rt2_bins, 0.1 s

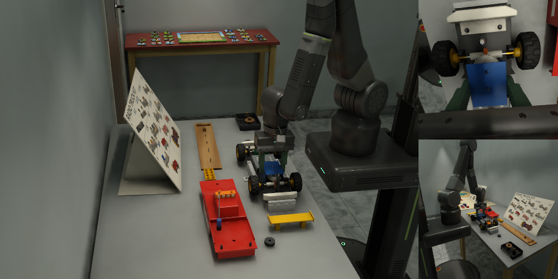R 336 60 72, 0 0 -100, 100 -1 0, 54. Base. Camera 673 1165 776, -11 -88 -47, -99 13 0

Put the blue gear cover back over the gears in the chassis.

0 128 128 128 128 128 128 87 128 128 128
